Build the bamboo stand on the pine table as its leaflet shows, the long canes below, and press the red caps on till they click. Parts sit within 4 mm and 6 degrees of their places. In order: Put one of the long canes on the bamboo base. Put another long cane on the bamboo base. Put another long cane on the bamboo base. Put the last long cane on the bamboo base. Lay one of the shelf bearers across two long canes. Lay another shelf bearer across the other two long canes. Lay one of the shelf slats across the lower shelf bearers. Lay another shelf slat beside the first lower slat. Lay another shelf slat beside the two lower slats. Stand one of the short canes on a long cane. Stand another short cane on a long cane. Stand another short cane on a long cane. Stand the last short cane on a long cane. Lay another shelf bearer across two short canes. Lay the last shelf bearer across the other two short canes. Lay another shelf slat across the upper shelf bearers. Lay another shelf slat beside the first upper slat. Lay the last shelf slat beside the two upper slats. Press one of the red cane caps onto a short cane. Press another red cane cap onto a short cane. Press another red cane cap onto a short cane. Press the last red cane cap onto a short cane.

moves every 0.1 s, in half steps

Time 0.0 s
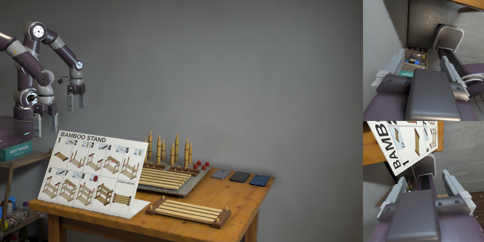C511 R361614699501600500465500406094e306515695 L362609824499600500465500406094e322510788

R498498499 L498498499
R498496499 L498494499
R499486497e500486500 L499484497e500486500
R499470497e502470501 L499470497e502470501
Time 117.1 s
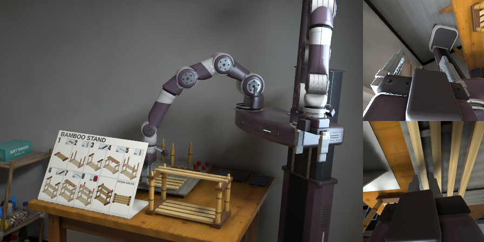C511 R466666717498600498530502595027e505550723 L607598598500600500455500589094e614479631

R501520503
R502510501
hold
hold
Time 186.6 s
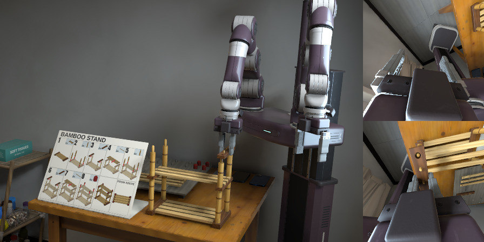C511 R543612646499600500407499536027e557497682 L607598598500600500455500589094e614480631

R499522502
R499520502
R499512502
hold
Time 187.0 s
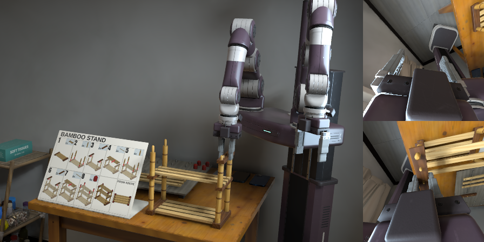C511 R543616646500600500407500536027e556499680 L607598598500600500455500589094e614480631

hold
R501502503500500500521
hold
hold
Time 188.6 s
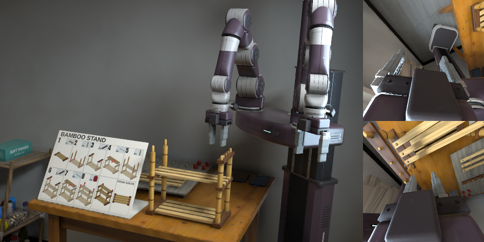C511 R535610669500600499421500562040e553489695 L607598598500600500455500589094e614480631

R473546595502532501500
R473548595502532501500e454524519 Le501500498
R471548594502534501500e445530520
R471548594502534501500
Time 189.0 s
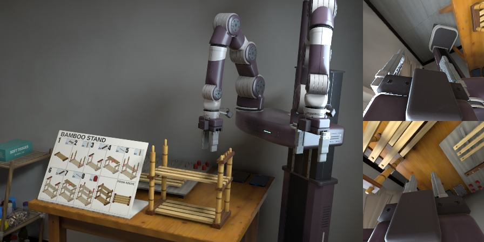C511 R530619687500600500436500577040e542494699 L607598598500600500455500589094e614479631

R471548594502534501500
R469548593500532500500
R469544593500532500500
R469544593501534503500
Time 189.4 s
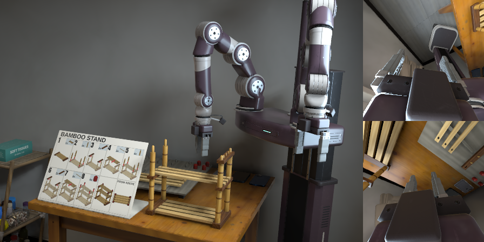C511 R523631709501600499460501592040e525502708 L607598598500600500455500589094e614479630

R472548592501534503500
R472550592501534503500
R472548592502534501500
R472546592502534501500
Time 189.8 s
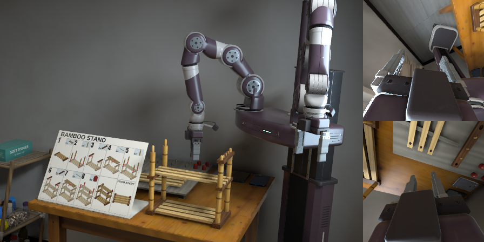C511 R518640727501600499481501598040e512513726 L607598598500600500455500589094e614479630

R472548592502532501500
R472548592504532501500
R472548592504534501500
R470548591502534501500
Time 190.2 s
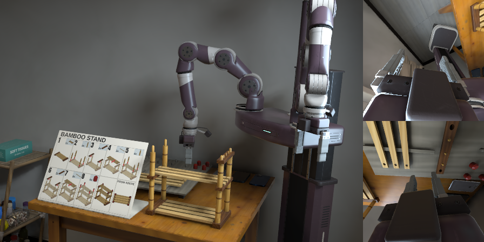C511 R511652749501600499509501600040e507524747 L607598598500600500455500589094e614479630

R470548591502534501500
R473544582502530501500
R478534564502524501500
R486520542501516503500
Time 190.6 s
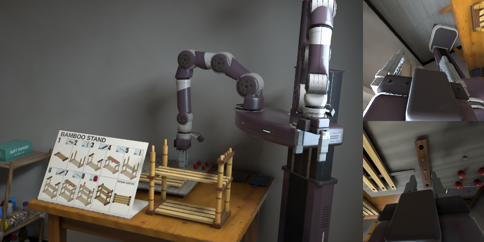C511 R506660765501600499529501596040e508533763 L607598599500600500455500589094e614479630

R496508518
hold
R498498499502500501500
hold
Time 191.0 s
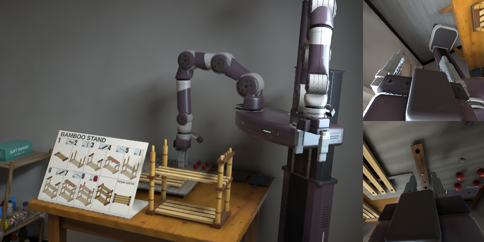C511 R505661766500600500531500595040e508534765 L607598598500600500455500589094e613479630

hold
hold
R503500499
hold
R501506498
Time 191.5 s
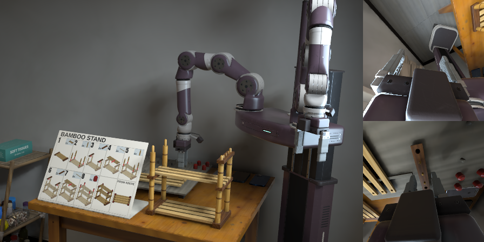C511 R505661766500600500531500595040e508534764 L607598598500600500455500589094e613479630

R499512497502498501500
R499518497
R498522499
R500530500
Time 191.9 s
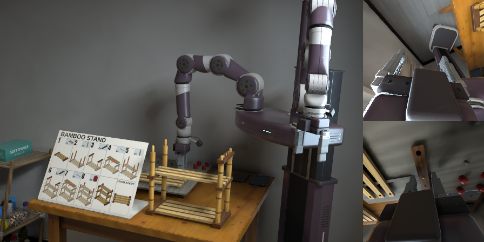C511 R505666766500600501530499595040e506538764 L607598598500600500455500589094e613479630

R502532501
R503524499
R503514499
R500504500
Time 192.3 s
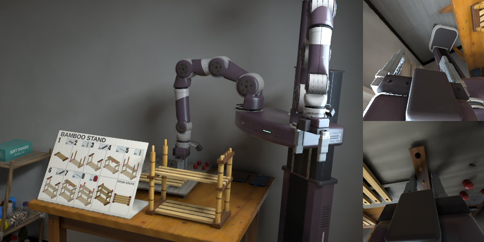C511 R505671766500600501530499595040e506544764 L607598598500600500455500589094e613479630

hold
hold
R500500500500500500460
hold
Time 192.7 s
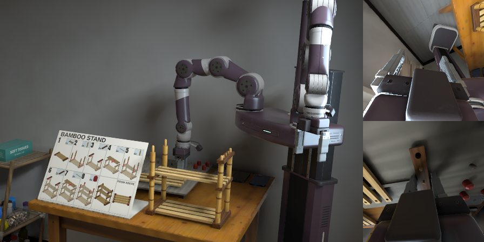C511 R505671766500600500530500595027e506544765 L607598598500600500455500589094e613479630

hold
hold
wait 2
R502476501
R501452498
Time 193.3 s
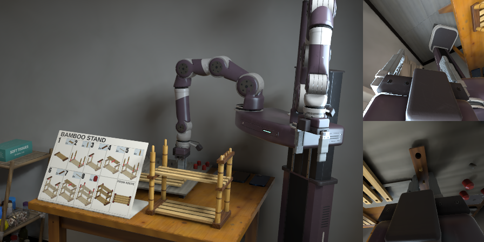C511 R505670766500600500530500595027e506542764 L607598598500600500455500589094e613479630

R499440491500498500500
R497440480500492500500
R488444457500480500500
R482448435500470500500
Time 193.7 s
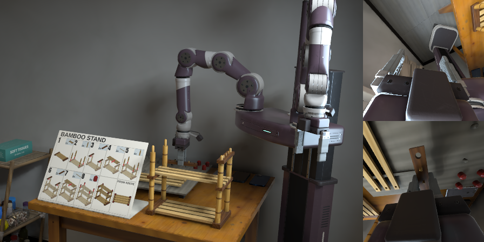C511 R503657761499600501523499597027e507530759 L607598599500600500455500589094e613479630

R478450423498464499500
R478452421498464499500
R478456428498466499500e495460434 Le502500501
R480458435498470499500e492462441 Le499500502
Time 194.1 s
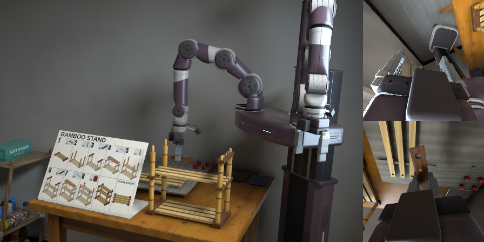C511 R498647745499600500497500600027e506520743 L607598598500600500455500589094e613479631

R482458435498470499500e498462442 Le499500502
R479456430501466498500e512462434
R477452425500464500500e521462433
R476450421500464500500
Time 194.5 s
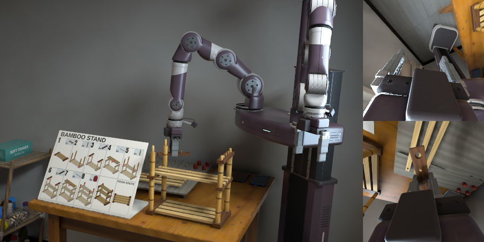C511 R493637730499600501473499596027e509512730 L607598598500600500455501589094e613479631

R479452419498464499500
R479452419498462499500
R476452421498462499500
R478452423498464499500
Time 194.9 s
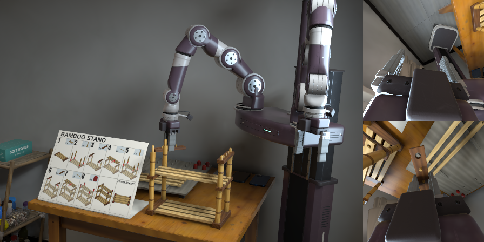C511 R488627713499600501448499585027e515505718 L607598598500600500455500589094e613479630

R479456430498468499500
R484464445498474499500
R490476464498482499500
hold
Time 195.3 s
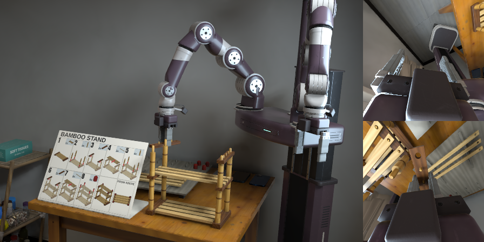C511 R485620701500600500432500574027e519503712 L607598598500600500455500589094e613479630

R499496497
hold
hold
R503494503 L502494501
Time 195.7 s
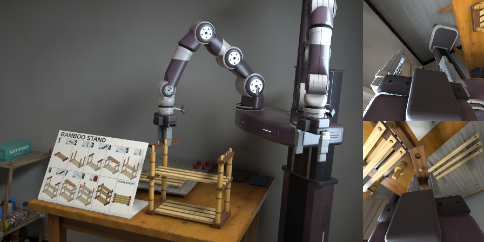C511 R484619700500600500432500573027e519503712 L607598598500600500455500589094e613479630

R503484503e502486501 L502484501e500488504
R502468501e501470498 L501468503e499470502
R502452501e501456498 L503454503e499456502
R501444503e504448501 L504444501e502450507
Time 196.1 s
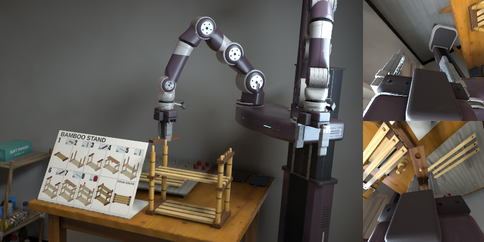C511 R484613700500600500432500573027e519496712 L607591598500600500455500589094e614473632

R501444503e504448501 L502442501e503452510
R502450501e503452499 L501450503e501454503
R502454501e501456498 L501456503e499456497
R502456501e500458500 L502458501e499458497
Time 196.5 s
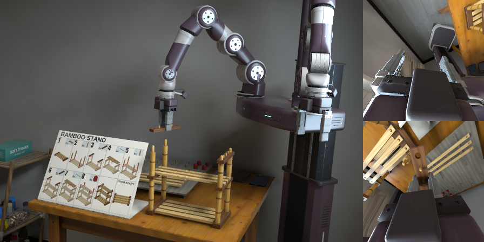C511 R484603700500600500432500573027e520486713 L607582598500600500455500589094e614463633

R502458501e498458499 L502460501e500458496
R501470503e493466497 L502470501e497462484
hold
hold
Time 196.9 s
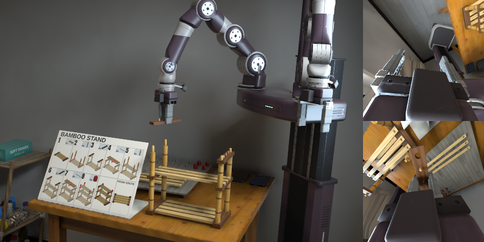C511 R484596700500600500432500573027e518479712 L607575598500600500455500589094e613456630

hold
hold
hold
R497506480500490500500
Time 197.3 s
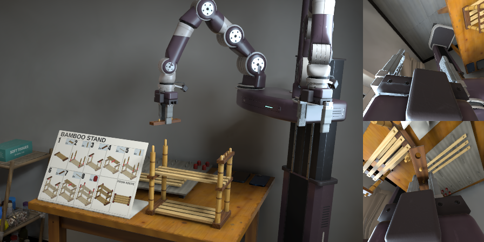C511 R484596700500600500432500573027e519479712 L607575598500600500455500589094e614456631

R489514455500478500500
R482522435500470500500
R478526423499466502500
R477528419499462502500
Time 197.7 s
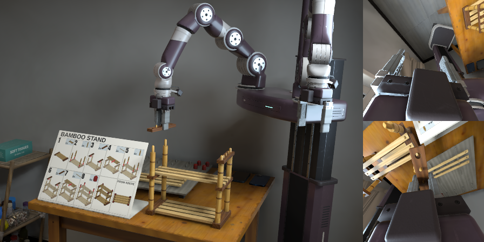C511 R480601688500600501419500558027e516486704 L607575598500600500455500589094e614456631

R478526421497462501500
R482522435497470501500
R486516452497478501500
R492508476497486501500
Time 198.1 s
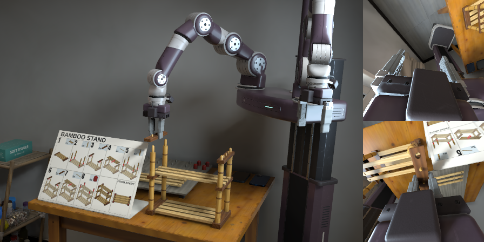C511 R476606673500600501407500538027e514495696 L607575598500600500455500589094e614456631

R498502493
hold
hold
R515500501
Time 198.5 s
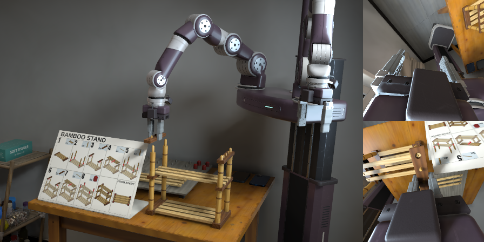C511 R476607672500600500406500535027e514496695 L607575598500600500455500589094e614456631

R525502497501502503500
R525504497
R517504500
R508506501
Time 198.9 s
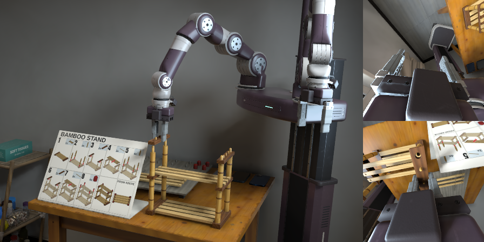C511 R480608671498600500407498536027e516495694 L607575598500600500455500589094e614456631

R501508503
R499512502
R499514502
R501508503
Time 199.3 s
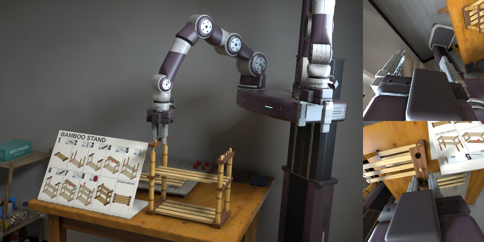C511 R480610671499600500407499536027e515497693 L607575598500600500455500589094e614456631

R503502503
hold
hold
R501508503
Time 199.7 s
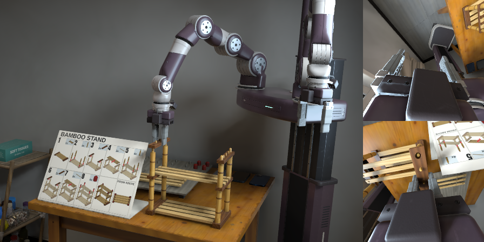C511 R480611671499600500407499536027e515497693 L607575598500600500455500589094e614456631

R501518503 L501498503
R501522503
R502520501
R502512501
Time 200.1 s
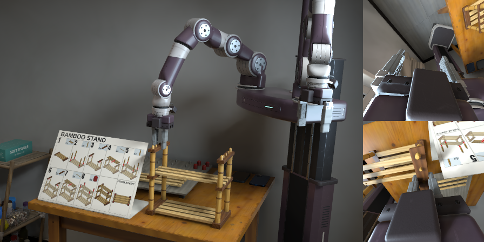C511 R480616671499600500407499536027e514501692 L607575598500600500455500589094e614456631

hold
hold
R501500503500500500513
hold
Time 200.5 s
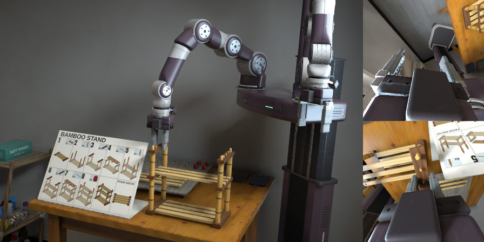C511 R480616671499600501407499536040e514501692 L607575598500600500455500589094e614456631

hold
R501498503
R501484503
R501458503
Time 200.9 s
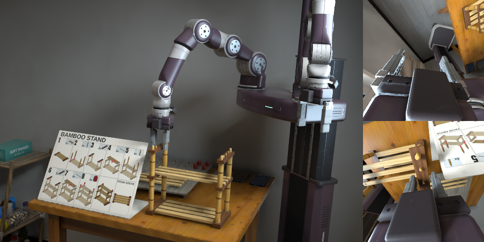C511 R480615671499600501407499536040e514500692 L607575598500600500455500589094e614456631

R501442503500500500487
R502444507500502500500
R496460522500510500500
R490482543498520499500
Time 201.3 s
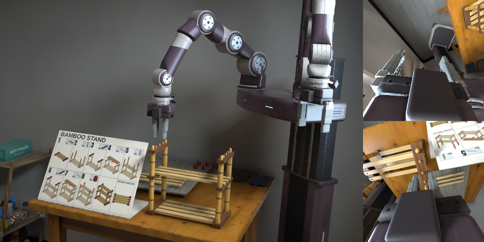C511 R480604673498600500408498539027e517492695 L607575598500600500455500589094e614456631

R483502562498530499500
R481510574498536499500
R482514577498538499500
R484516575498538499500
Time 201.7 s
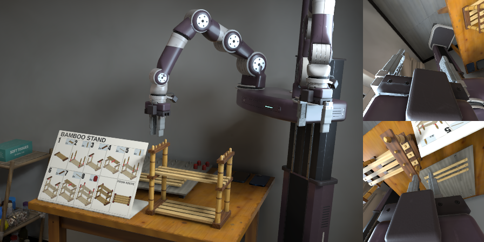C511 R476606685499600499418500558027e513491704 L607575598500600500455500589094e614456631

R486522572498538499500
R488530566498538499500
R489538562498538499500
R493544559498538499500
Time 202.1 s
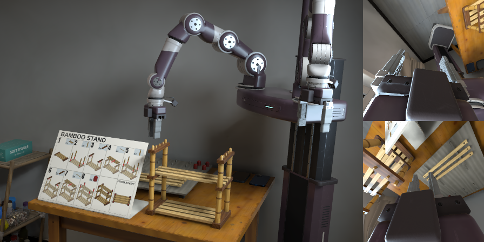C511 R473613702499600497441502581027e507495713 L607574598500600500455500589094e614456631

R496550556498538499500
R496554552497538501500
R499560549497538501500
R501566548498538499500
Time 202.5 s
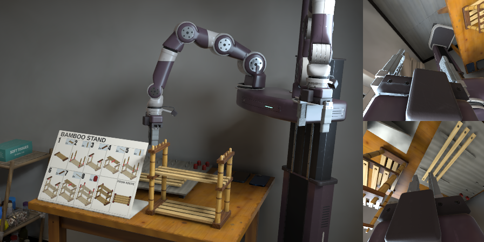C511 R472625713499600495467505594027e501505721 L607574598500600500455500589094e614456631

R500568545498538499500
R500570545498538499500
R500570545499538502500
R501568543499538502500
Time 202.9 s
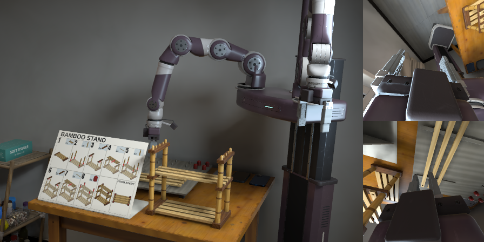C511 R471639722499600494492506599027e497518728 L607574598500600500455500589094e614456631

R501568543497538501500
R501568543497538501500
R500562539497534501500
R501550532497528501500
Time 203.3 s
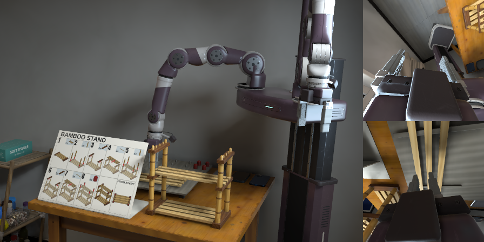C511 R471656732497600492523508597027e495532735 L607574598500600500455500589094e614456631

R500532522500518500500
R502512507
R502500501
hold
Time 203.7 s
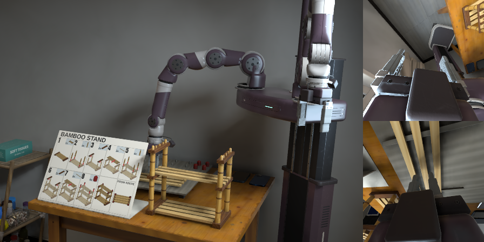C511 R471660735496600493531508595027e496537737 L606574598500600500455500589094e614456631

hold
hold
R501506503499500502500
R501512503499498502500
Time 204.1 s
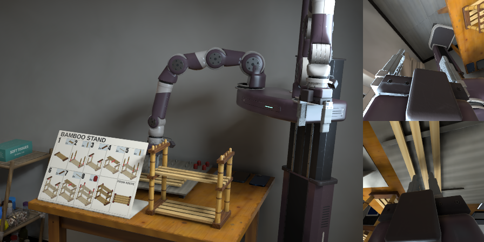C511 R472661735496600492531509595027e496537738 L607574598500600500455500589094e614456631

R504518501
R502520501
R502524501
R500524500
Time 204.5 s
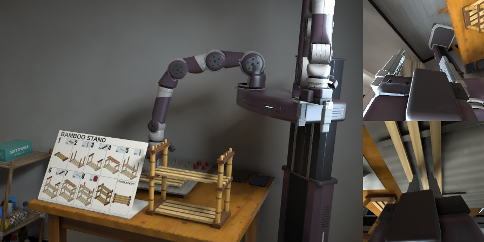C511 R471666735496600492530509595027e496542738 L607574598500600500455500589094e614456631

R502520501
R502510501
R502504501
R502500501
